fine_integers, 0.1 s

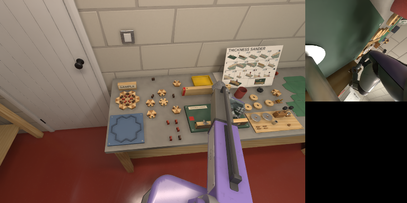R 637 -166 58, -89 -41 -21, 46 -81 -37, 0, tips 18 33 104, 19 62 105, 7 32 73, -8 29 67, -17 31 59. Base. Camera 27 196 829, 57 20 -80, 33 -94 0
63734,-16586,5787,22190,9659,-19601,0,1807,3284,10355,1869,6172,10466,672,3233,7336,-776,2901,6715,-1669,3073,5930,0,0,0

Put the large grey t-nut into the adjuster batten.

63490,-16488,5249,21580,10073,-19966,0,1787,3511,10193,1964,5616,10168,667,3233,7327,-797,2908,6531,-1659,3112,6078,0,14,-1
